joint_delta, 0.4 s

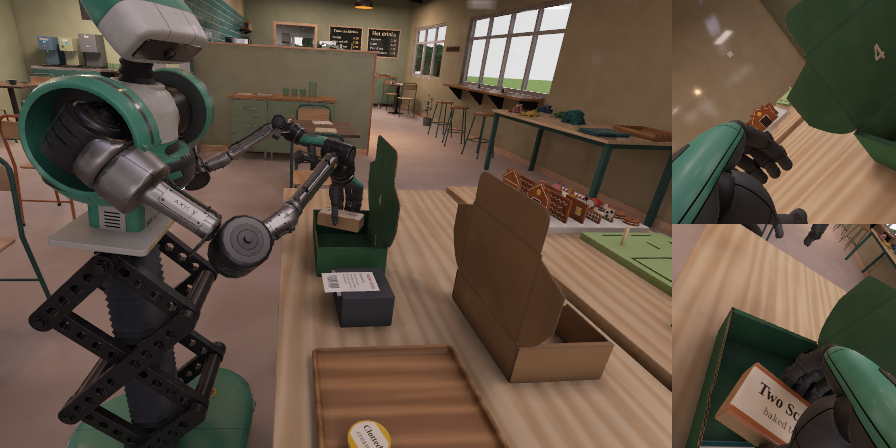R joints 56 8 -51 91 54 -79 -12, 478 112 924, 0 1 -100, 32 95 0, 53, tips 16 10 124, 21 79 125, 4 78 125, -13 77 122, -28 90 109. L joints -7 35 38 120 72 -63 -27, 461 407 975, 44 -14 -89, -84 27 -46, 40, tips 15 -19 124, 21 -74 125, 4 -74 125, -13 -75 121, -28 -77 109. Torso joints 254. Base. Camera 401 -865 1315, 7 92 -39, 100 -5 5

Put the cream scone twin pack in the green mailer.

R476444455416436577515485t500513499i500495500m501495499r501497499l500500500 L500500500501500500500499t500500500i500500500m500500500r500500500 B500500500
